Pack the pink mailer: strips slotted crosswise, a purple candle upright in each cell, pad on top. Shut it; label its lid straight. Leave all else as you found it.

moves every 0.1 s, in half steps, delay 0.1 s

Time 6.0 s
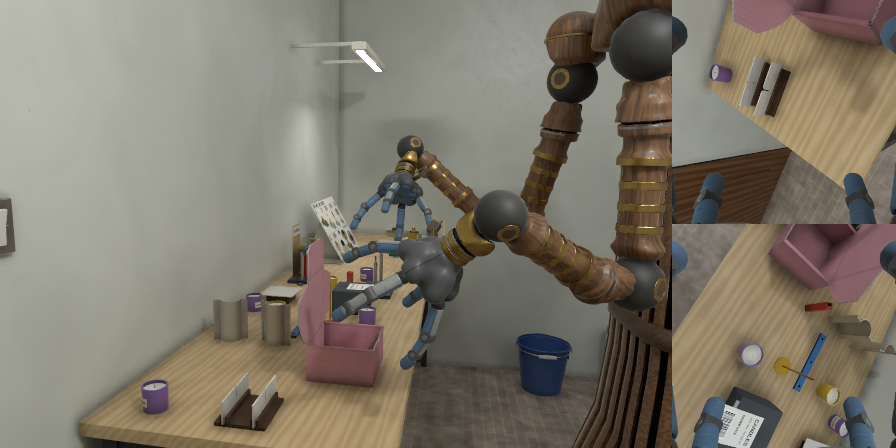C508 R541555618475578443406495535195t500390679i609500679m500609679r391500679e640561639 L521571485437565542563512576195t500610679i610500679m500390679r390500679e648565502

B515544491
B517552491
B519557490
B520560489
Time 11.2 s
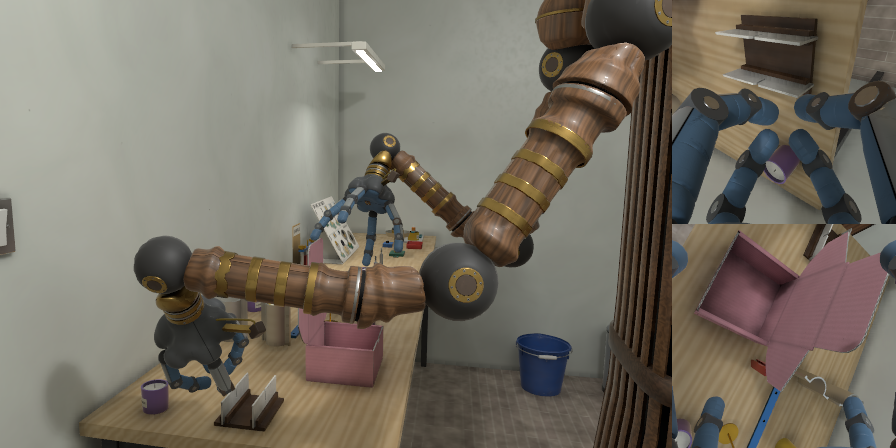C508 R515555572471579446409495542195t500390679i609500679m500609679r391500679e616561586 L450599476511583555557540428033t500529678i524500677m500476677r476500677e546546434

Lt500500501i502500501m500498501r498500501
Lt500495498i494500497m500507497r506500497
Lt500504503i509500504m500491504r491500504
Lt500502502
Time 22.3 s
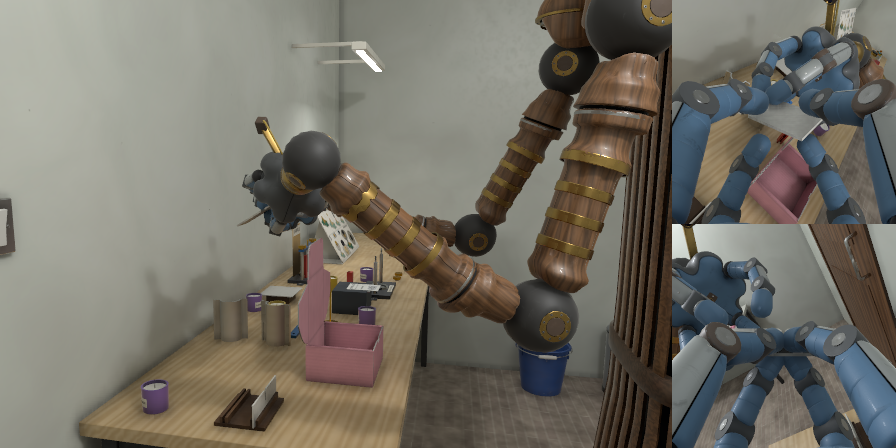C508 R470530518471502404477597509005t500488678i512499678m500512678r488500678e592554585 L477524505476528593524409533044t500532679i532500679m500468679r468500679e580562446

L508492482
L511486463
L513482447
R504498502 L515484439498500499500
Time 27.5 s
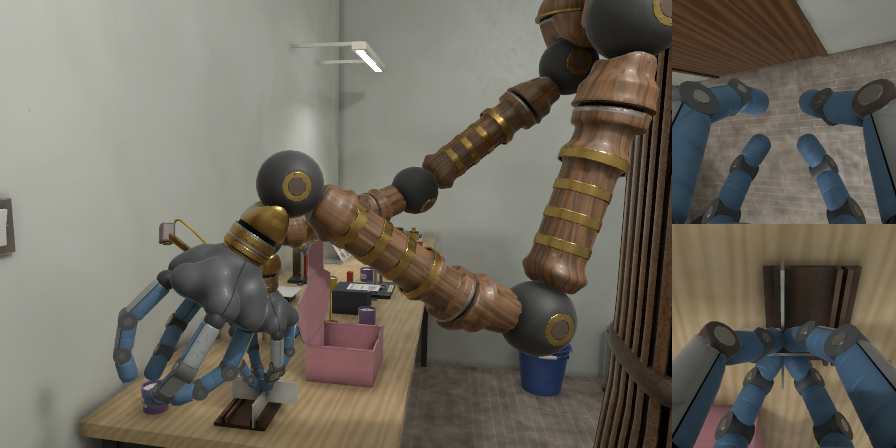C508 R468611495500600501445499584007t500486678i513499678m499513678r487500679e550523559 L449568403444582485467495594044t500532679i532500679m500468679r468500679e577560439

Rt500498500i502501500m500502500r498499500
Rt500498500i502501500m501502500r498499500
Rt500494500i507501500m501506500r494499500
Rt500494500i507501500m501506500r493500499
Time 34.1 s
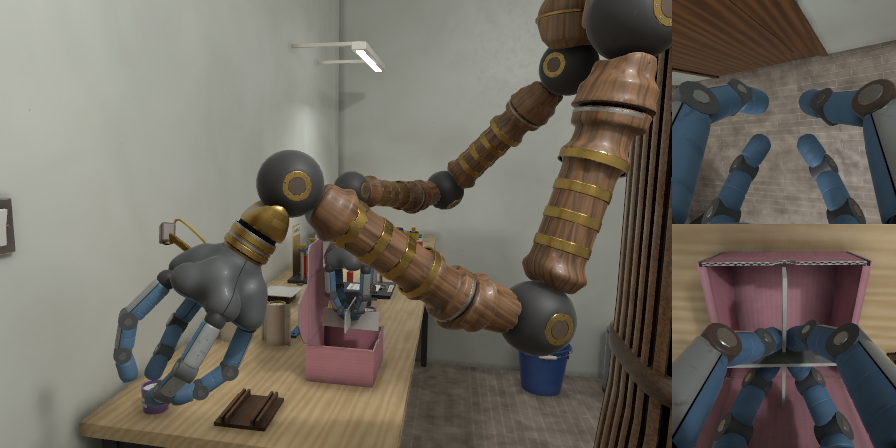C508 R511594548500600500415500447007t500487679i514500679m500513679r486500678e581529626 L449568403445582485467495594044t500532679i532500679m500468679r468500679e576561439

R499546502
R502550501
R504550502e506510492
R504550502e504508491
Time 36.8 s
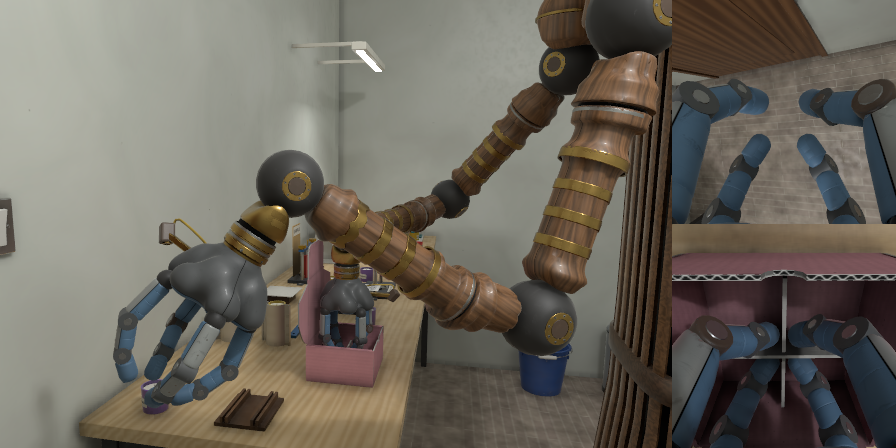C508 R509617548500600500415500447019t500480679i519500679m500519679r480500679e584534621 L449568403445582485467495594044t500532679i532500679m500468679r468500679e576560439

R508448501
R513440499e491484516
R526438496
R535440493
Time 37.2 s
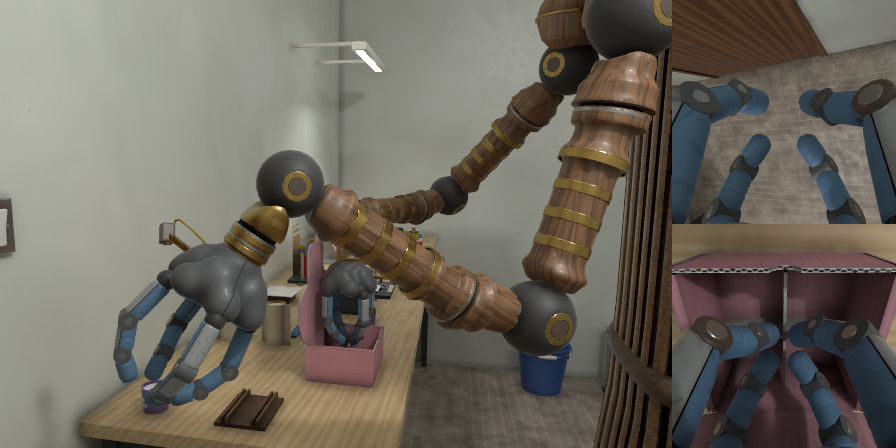C508 R511606548500600500415500447019t500480679i519500679m500519679r480500679e583532623 L449568403445582485467495594044t500532679i532500679m500468679r468500679e576560439

R532452492
R524466495
R512484496
R504496500
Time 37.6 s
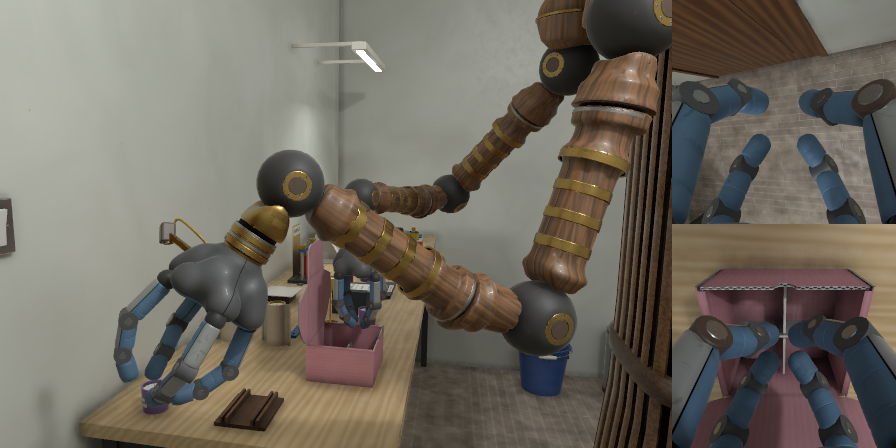C508 R517597547500600500415499447019t500480679i519500679m500519679r480500679e585531626 L449568403444582485467495594044t500532679i532500679m500468679r468500679e576561439

hold
hold
R508498518500498500500t500498500i503500500m500503500r498500500
R514496540501496498500t500492500i508500500m500508500r492500500
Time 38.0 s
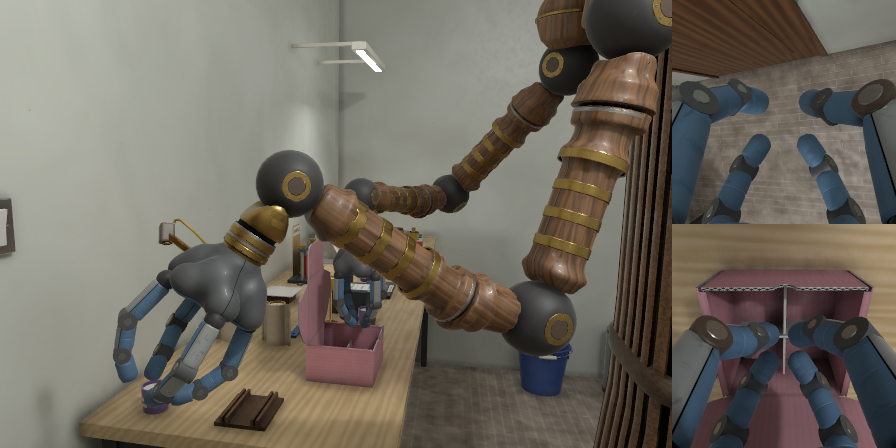C508 R517597548500600500416500446020t500480679i520500679m500520679r480500679e586531627 L449568403445582485467495594044t500532679i532500679m500468679r468500679e576561439

R519496564502492496500t500487499i514500500m500514500r486500500e528480542
R524498584500490496500t500483499i517500500m500517500r483500500e537474552
R525498595500490496500t500482500i519500501m500519501r481500501e544472555
R525498595500490496500t500482500i519500500m500519500r481500500e545472553
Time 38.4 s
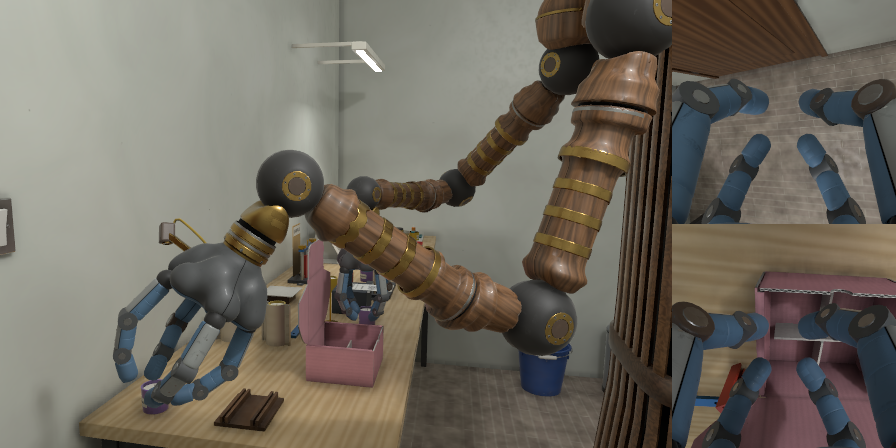C508 R521596565502600500420502441055t500462678i537500679m500537679r463500679e594526638 L449568403445582485467495594044t500532679i532500679m500468679r468500679e576560439

R525498595500488494500t500482500i519500500m500519500r481500500
R527500598500488494500t500484500i517500500m500517500r483500500
R525500597500488494500
R525500597500490494500
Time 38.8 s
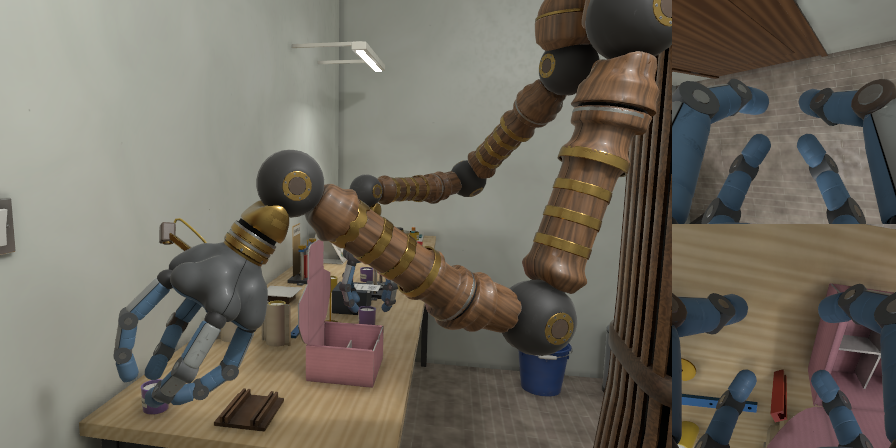C508 R526596586506600500426505433096t500442679i557500679m500557679r443500679e605520649 L449568403444582485467495594044t500532679i532500679m500468679r468500679e576560439

R525500597500490494500t500499500
R525500597500488496500
R525500595500488496500e536462534
R525500595500490494500
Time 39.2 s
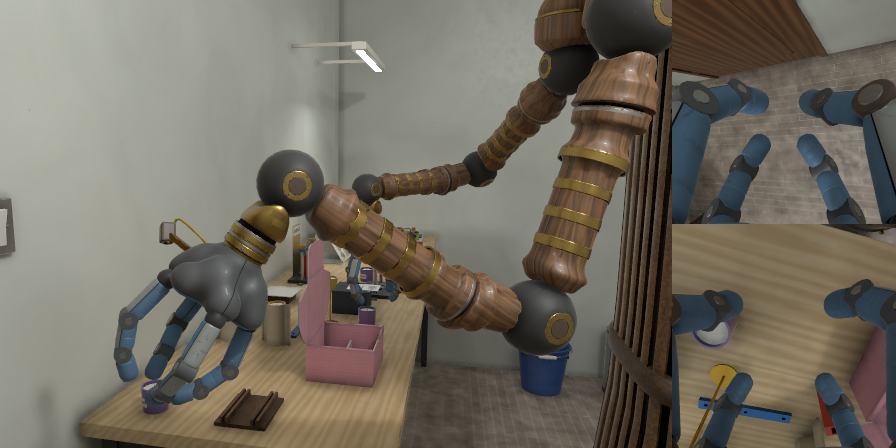C508 R531597608510600501432507427099t500440679i559500679m500559679r441500679e615513657 L449568403444582485467495594044t500532679i532500679m500468679r468500679e576560439

R523498590500490494500
R521498580500490496500
R517498559501492498500
R512498540501496498500
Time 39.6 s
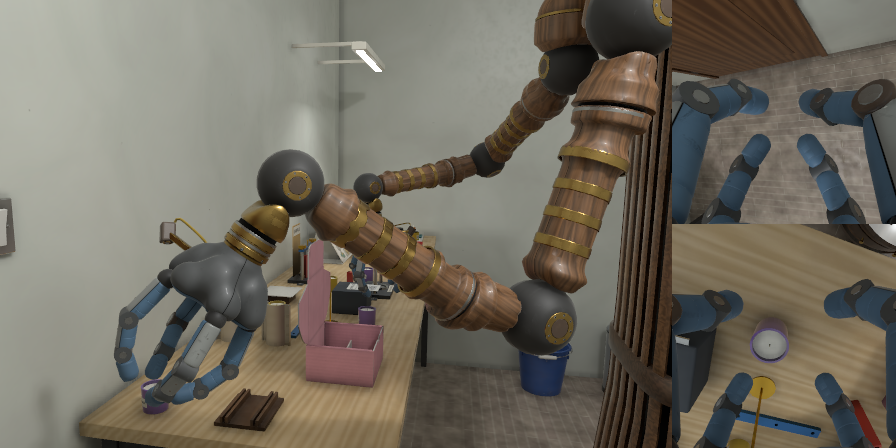C508 R535597625513599501438509422099t500440679i559500679m500559679r441500679e622507662 L449568404444582485467495594044t500532679i532500679m500468679r468500679e576560439

R506498516
R501498503
hold
hold
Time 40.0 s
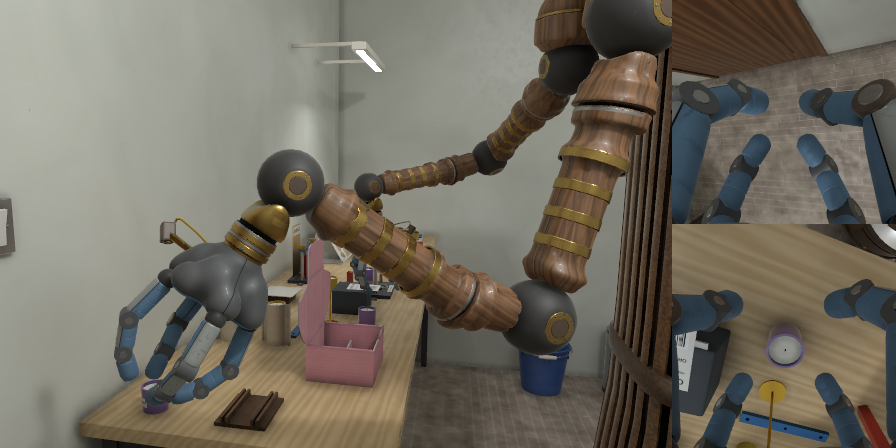C508 R536597628514599501438509422099t500440679i559500679m500559679r441500679e622506662 L449568404444582485467495594044t500532679i532500679m500468679r468500679e576560439

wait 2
R503498497
R502498494
R502498496
hold
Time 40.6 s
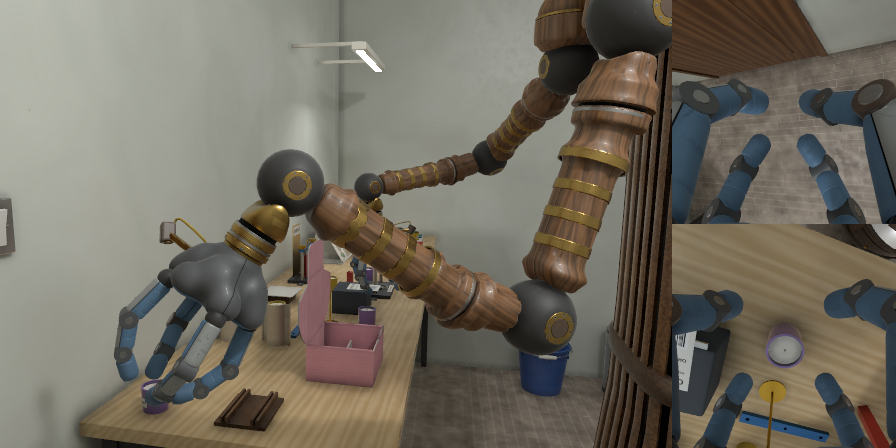C508 R536597628514599501438510422099t500440679i559500679m500559679r441500679e622506662 L449568404444582485467495594044t500532679i532500679m500468679r468500679e576560439

hold
R501516498
R501534498
R502546496
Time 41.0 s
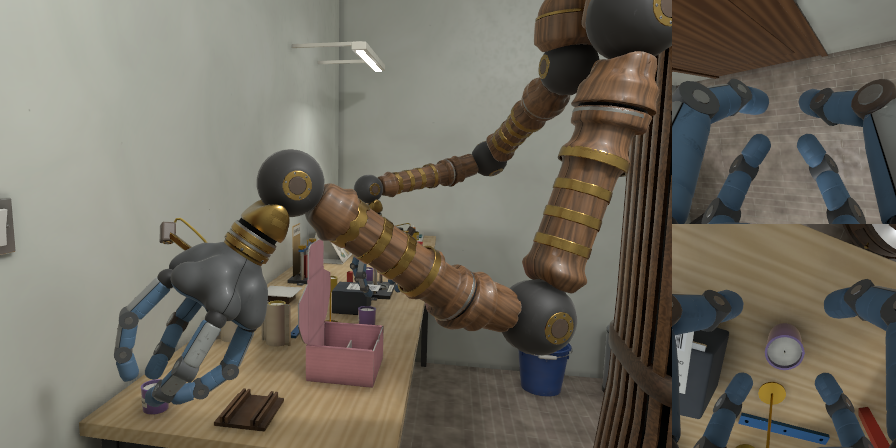C508 R536601627514599501438510422099t500440679i559500679m500559679r441500679e622508661 L449568403445582485467495594044t500532679i532500679m500468679r468500679e576560439

R501548498
R500544500e489514491
R501538498
R503530499
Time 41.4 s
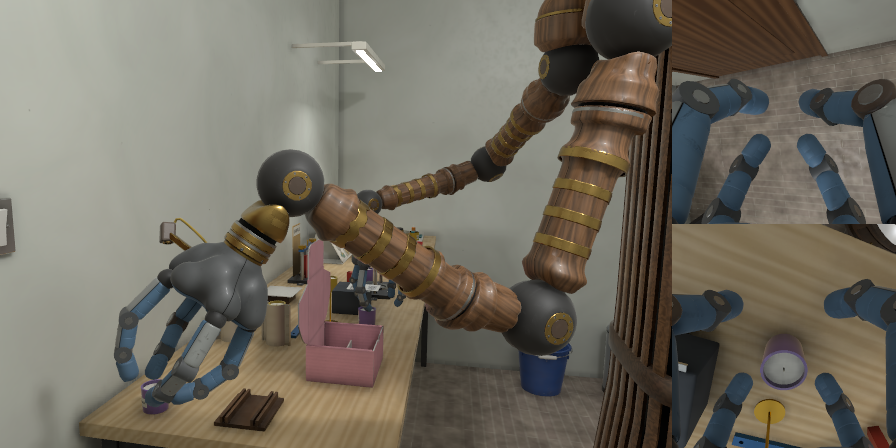C508 R536610627514599501438510422099t500440679i559500679m500559679r441500679e621511659 L449568404445582485467495594044t500532679i532500679m500468679r468500679e576561439

R503524497
R503514499
hold
hold
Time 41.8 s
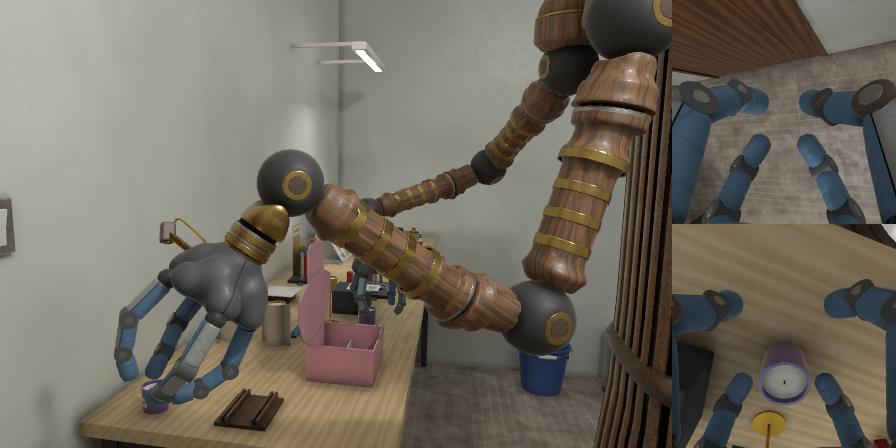C508 R536615627514599501438510422099t500440679i559500679m500559679r441500679e621513658 L449568403444582485467495594044t500532679i532500679m500468679r468500679e576561439

hold
Rt500505500i494500500m500494500r506500500
Rt500511500i489500500m500489500r511500500
Rt500512500i488500500m500488500r512500500
Rt500504500i497500500m500497500r503500500
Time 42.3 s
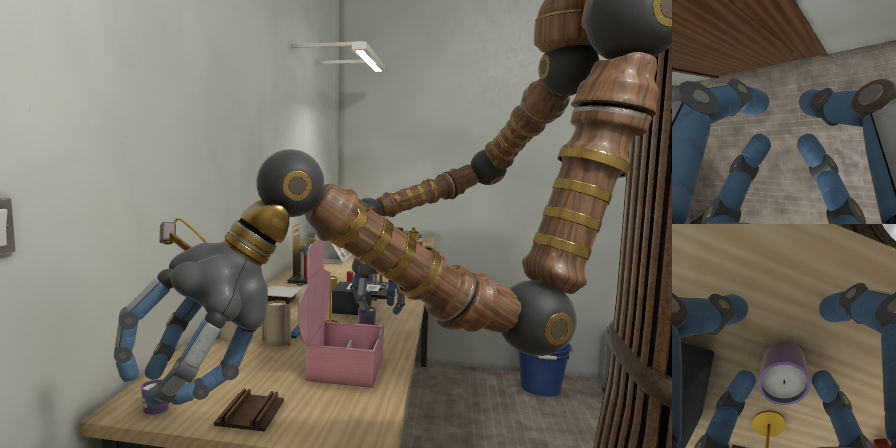C508 R536615627514599501438510422085t500448679i552500679m500552679r448500679e621513658 L449568403445582485467495594044t500532679i532500679m500468679r468500679e576561439

Rt500503499i494500498m500494498r506500498
Rt500503499i494500498m500494498r506500498
Rt500504499m500493498
hold
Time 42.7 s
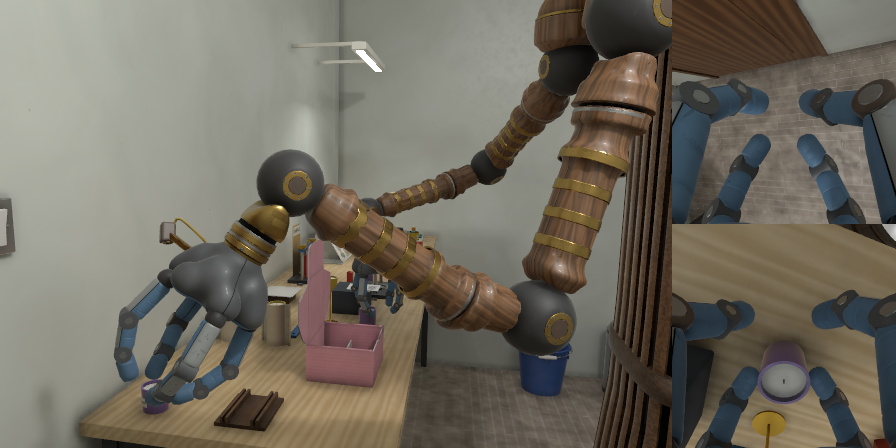C508 R536615627514599501438510422074t500453678i545500677m501547678r454499678e621513658 L449568403445582485467495594044t500532679i532500679m500468679r468500679e576561439

Rm499496499
hold
hold
hold
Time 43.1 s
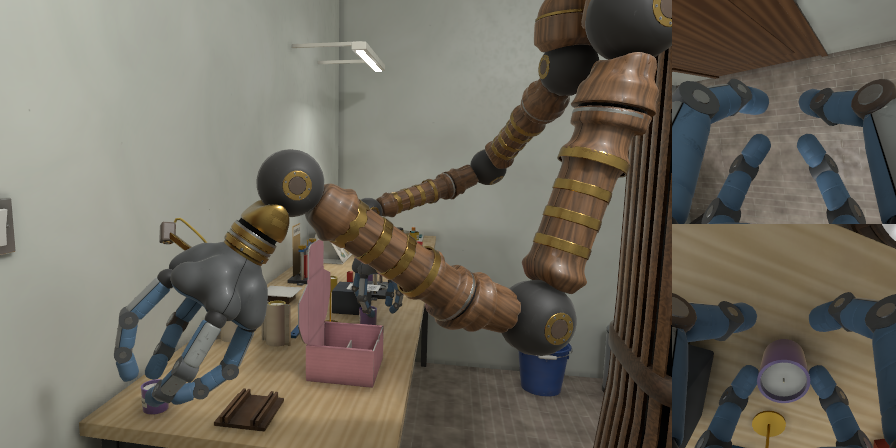C508 R536615627514599501438510422071t500455678i543500677m502546678r454498678e621513658 L449568403444582485467495594044t500532679i532500679m500468679r468500679e576561439

hold
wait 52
R501480498
R501462498
R501446498
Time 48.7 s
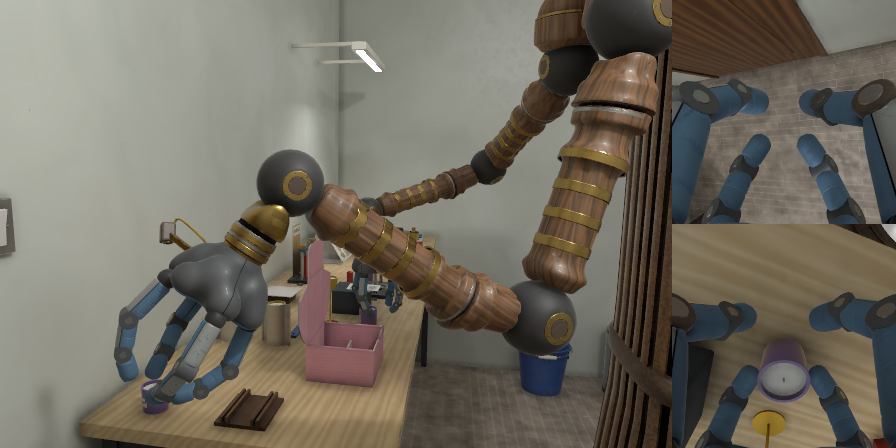C508 R536613627514599501438510422071t500455678i543500677m502545678r454498678e621513658 L449568404445582485467495594044t500532679i532500679m500468679r468500679e576561439

R501438492500498500500
R496440464500494500500
R491450429500490500500
R487460406500486500500e449496492
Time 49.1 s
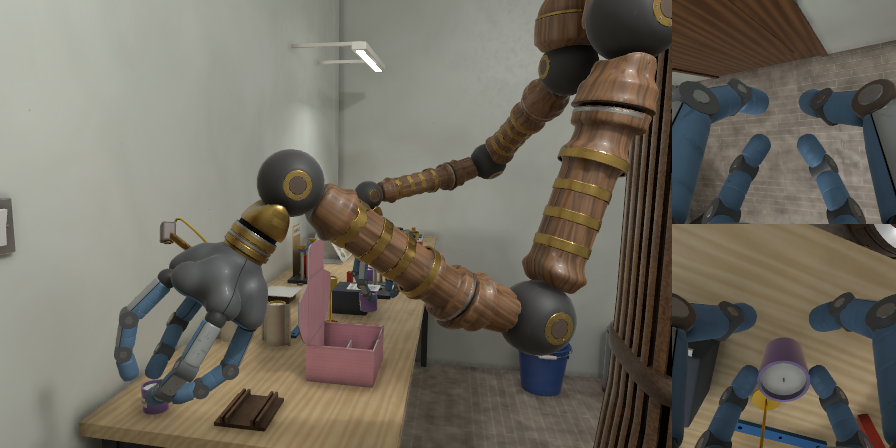C508 R535600622513599502440509420071t500455678i543500677m502545678r454498678e619509660 L449568404444582484467495594044t500532679i532500679m500468679r468500679e576561439

R486468399500484500500e439500485
R487470397500484500500e436504482
R487470397500484500500
R488468398500482500500
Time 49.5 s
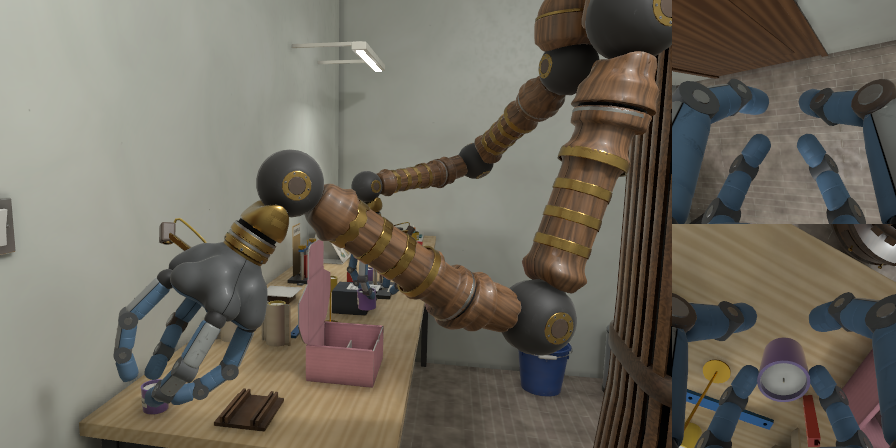C508 R532593600513599504450510414071t500455678i543500677m502545678r454498678e606509657 L449568403445582485467495594044t500532679i532500679m500468679r468500679e576561439

R488470398498482499500
R487474395498482499500
R487478397500480500500
R489490400500478500500
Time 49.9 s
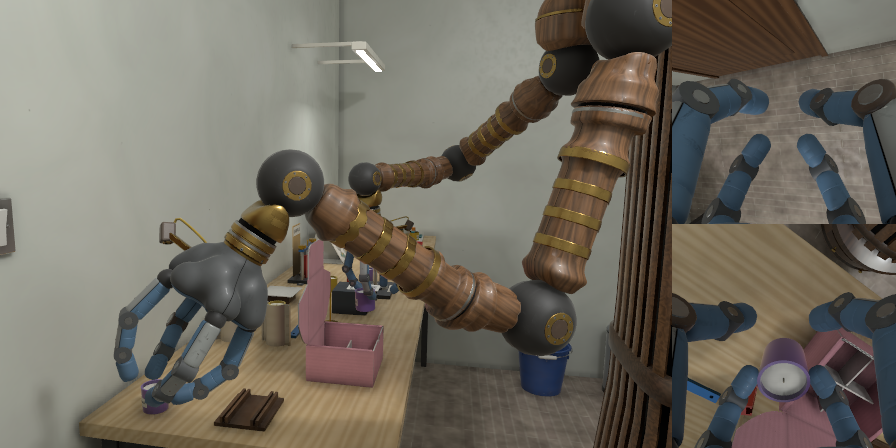C508 R530588581513599505461510409071t500455678i543500677m502545678r454498678e594511651 L449568403445582484467495594044t500532679i532500679m500468679r468500679e576561439

R490502409499478502500e432504455
R493512434497482501500
R497514460497486501500
R501510483
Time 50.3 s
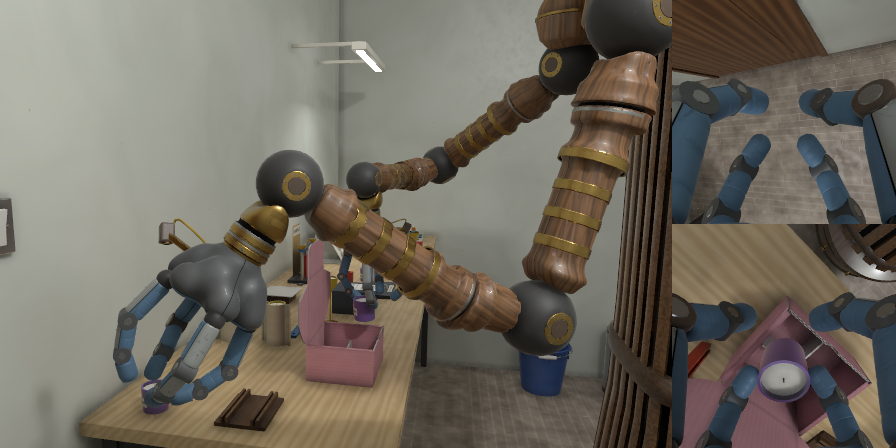C508 R527588561512599508477510403071t500455678i543500677m502545678r454498678e579512640 L449568403445582485467495594044t500532679i532500679m500468679r468500679e577560439

hold
R502498501500500500500
R502498501
hold
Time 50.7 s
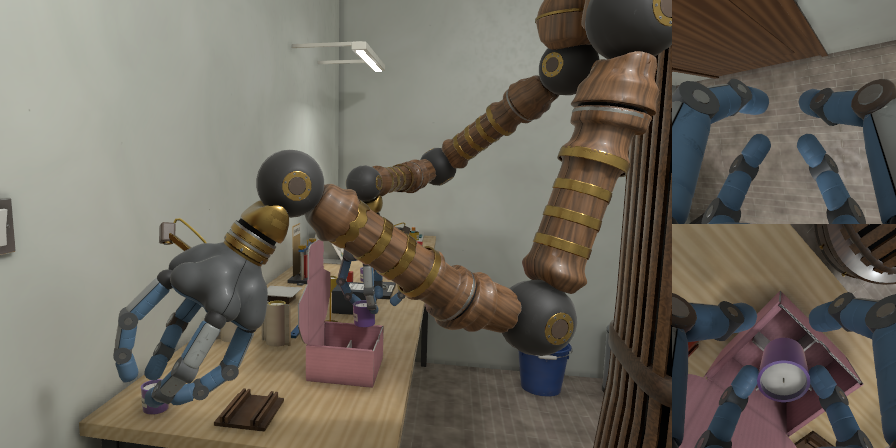C508 R527589559512599508479510403071t500455678i543500677m502545678r454498678e578513639 L449568403444582485467495594044t500532679i532500679m500468679r468500679e577560439

hold
hold
R504498502
hold
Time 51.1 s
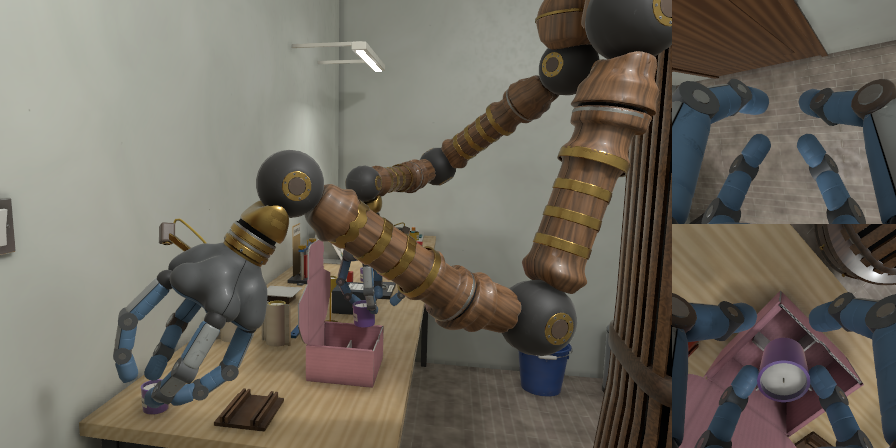C508 R527589560512599508479510403071t500455678i543500677m502545678r454498678e578513639 L449568403445582485467495594044t500532679i532500679m500468679r468500679e576560439

hold
R502498501
hold
hold
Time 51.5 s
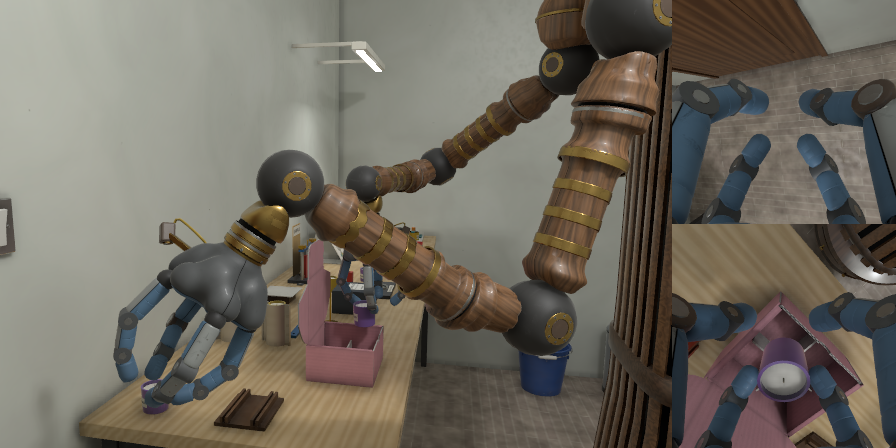C508 R527589560512599508479510403071t500455678i543500677m502545678r454498678e578513640 L449568403445582485467495594044t500532679i532500679m500468679r468500679e576560439

hold
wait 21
R502500501
R503514499
R504530500
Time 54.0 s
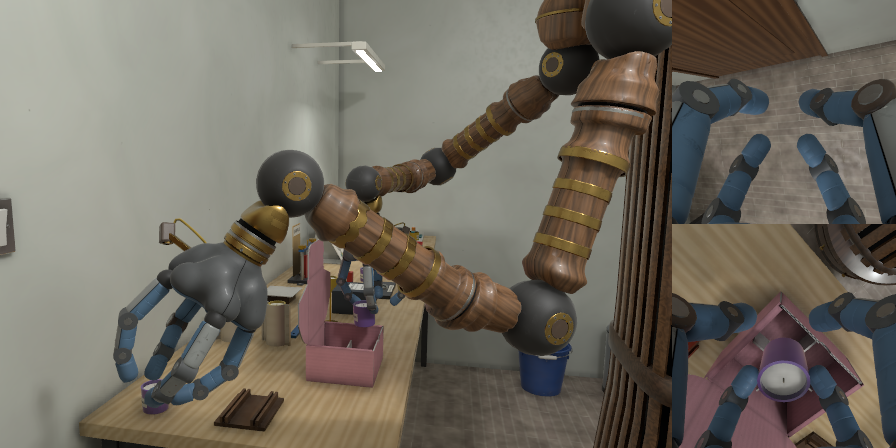C508 R527590560512599508479510403071t500455678i543500677m502545678r454498678e579513639 L449568403445582485467495594044t500532679i532500679m500468679r468500679e576560439

R504542500
R502548501
R502544501
R502540501
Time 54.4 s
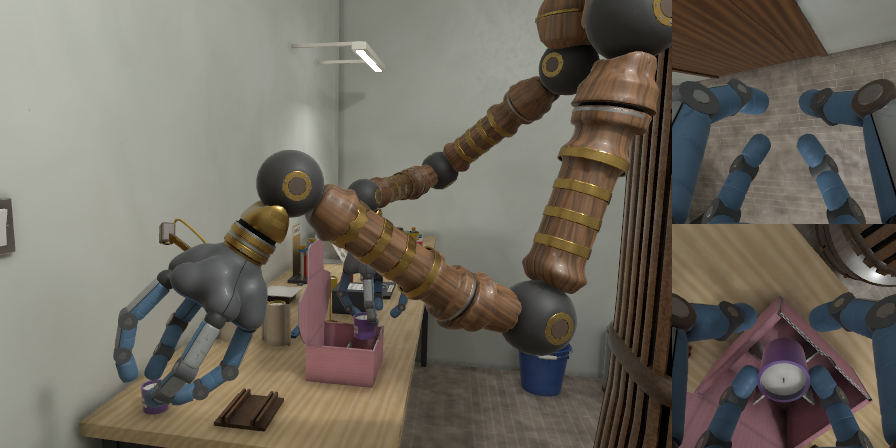C508 R527598560512599508479510403071t500455678i543500677m502545678r454498678e580516638 L449568403445582485467495594044t500532679i532500679m500468679r468500679e576560439

R502536501
R502532501
R503528499
R503524499
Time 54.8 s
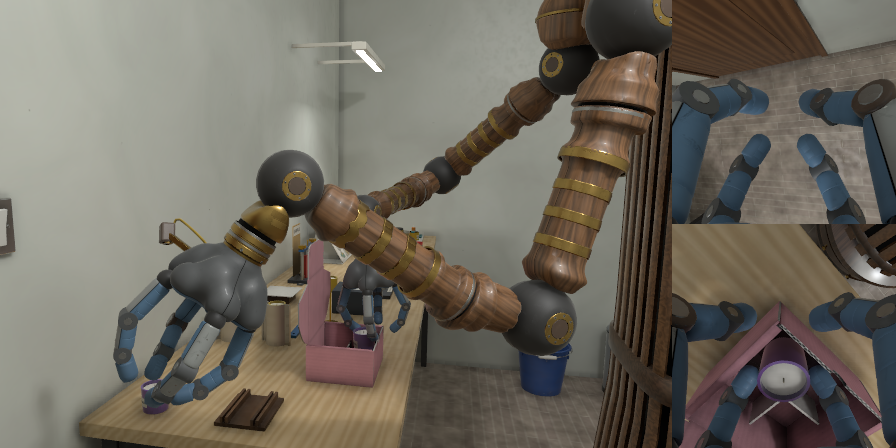C508 R527607560512599508479510403071t500455678i543500677m502545678r454498678e581519636 L449568403445582485467495594044t500532679i532500679m500468679r468500679e576560439

R503514499
hold
hold
hold
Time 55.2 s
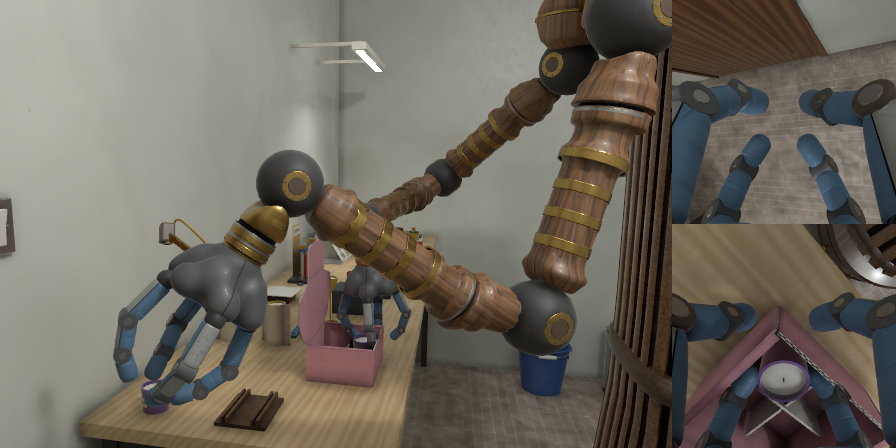C508 R527611560512599508479510403071t500455678i543500677m502545678r454498678e582520635 L449568403445582485467495594044t500532679i532500679m500468679r468500679e576560439

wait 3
Rm498498499
Rt500496500i505500501m498502500r498502500
Rt500493501i509500502m499507501r493502501
Rt500492501i511500502m499508501r492502501
Rr493501501
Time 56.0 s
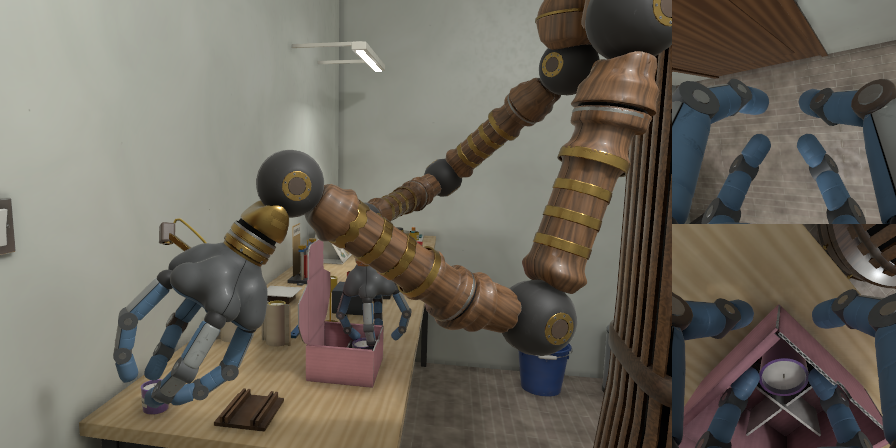C508 R527611560512599508479510403083t500449678i550500679m500551678r449500678e582520635 L449568403445582485467495594044t500532679i532500679m500468679r468500679e576560439

Rr497500500
Rr499500500
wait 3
R502490501
R502476501
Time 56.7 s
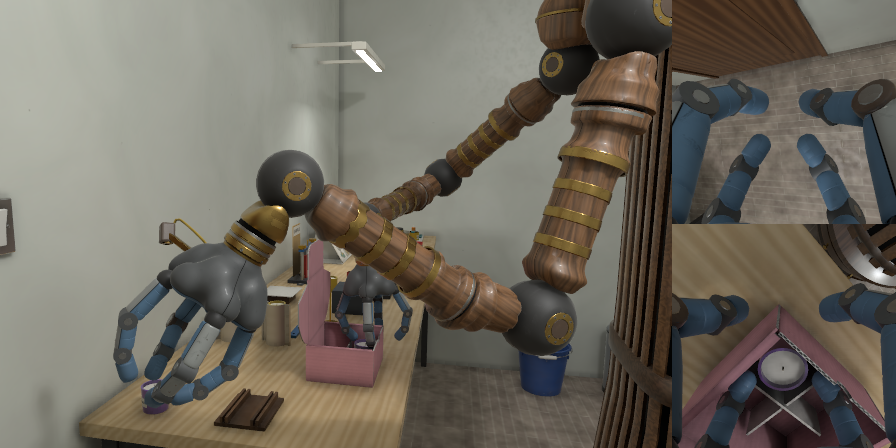C508 R527610560512599508479510403088t500446679i554500679m500554679r446500679e582520635 L449568403445582485467495594044t500532679i532500679m500468679r468500679e576560439

R502462501
R503454499e489480511
R503448499
R500444500
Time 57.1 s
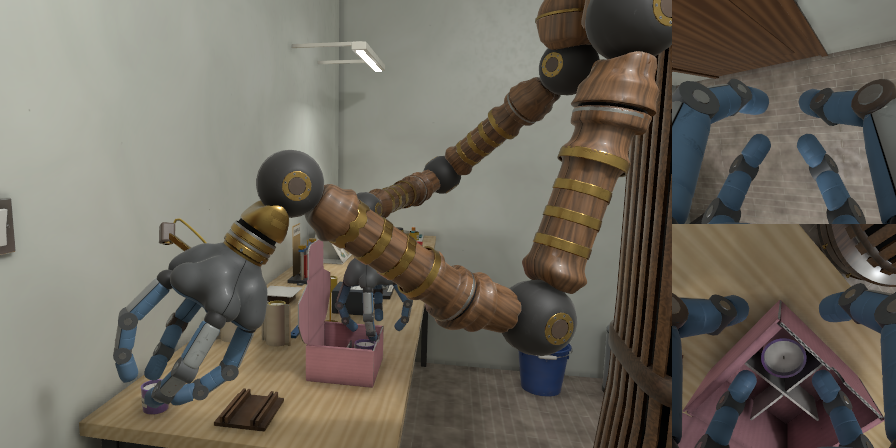C508 R527602560511599508479510403088t500446679i554500679m500554679r446500679e580516638 L449568403445582485467495594044t500532679i532500679m500468679r468500679e576561439

R502448501
R502462501
R503476499
hold
